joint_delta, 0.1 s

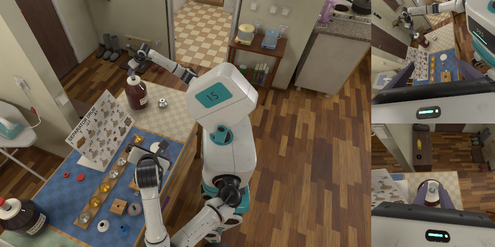R joints 81 59 -43 62 -129 90 21, 602 -622 299, 47 -29 -83, -52 -85 0, 35. L joints 96 46 -34 106 -58 93 -32, 355 98 516, 15 -78 -61, -89 17 -43, 128. Torso joints 397. Camera 197 592 1269, 3 -63 -77, -100 -4 0

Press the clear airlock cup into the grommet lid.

R501499500498499500499519 L499500500501500500500500
